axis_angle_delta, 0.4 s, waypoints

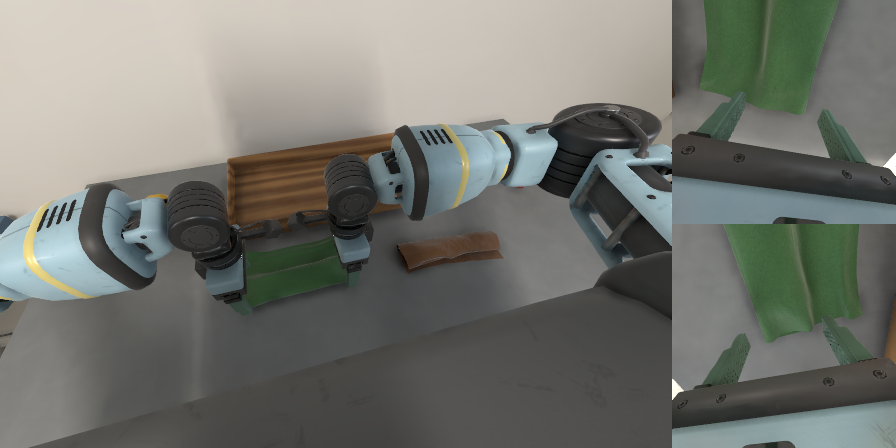R 412 -102 42, 0 1 -100, 100 0 0, 86. L 407 101 42, 0 0 -100, -100 0 0, 86. Base. Head -14 52. Camera 159 -19 501, 60 -15 -78, -25 -97 0

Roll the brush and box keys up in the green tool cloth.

right position: 0.0 0.0 -2.7
left position: 0.0 0.0 -2.6; rotation: -0.05 -0.06 1.00 0.6
base: 0.0 0.0 0.0
